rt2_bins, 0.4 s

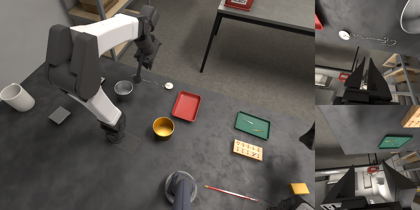R 310 -323 115, 63 26 -73, -38 92 0, 75. L 355 311 107, 45 2 -89, -8 100 -1, 13. Camera -98 32 632, 48 25 -84, 46 -89 0

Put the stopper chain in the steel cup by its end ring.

0 128 128 128 128 128 128 0 126 168 102 128 155 159 153
